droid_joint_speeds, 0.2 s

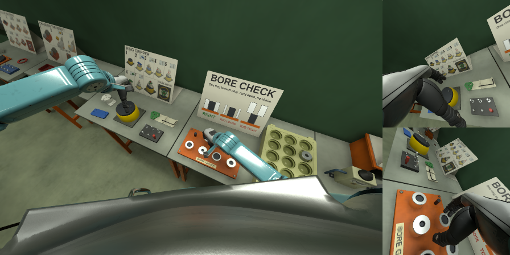R joints 3 20 -36 99 -1 -56 30, 390 -131 967, 1 -1 -100, 98 21 1, 56, tips 15 11 124, 21 82 125, 4 82 125. L joints 70 47 -79 107 43 -72 64, 509 206 1208, 0 0 -100, -100 0 0, 96, tips 15 12 123, 21 -106 124, 4 -106 125. Torso joints 580. Base. Camera 83 -7 1623, 53 -6 -85, -11 -99 0

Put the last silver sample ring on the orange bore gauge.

[-0.36, 0.42, 0.38, 0.32, 0.11, 0.02, 0.26, 0.41, 0.000, 0.000, 0.000, 0.000, 0.000, 0.000, 0.000, 0.000, 0.000, -0.01, 0.00, 0.00, 0.00, -0.01, 0.01, 0.00, 0.00, 0.000, 0.000, 0.000, 0.000, 0.000, 0.000, 0.000, 0.000, 0.000, 0.003, 0.000, 0.000, 0.00]
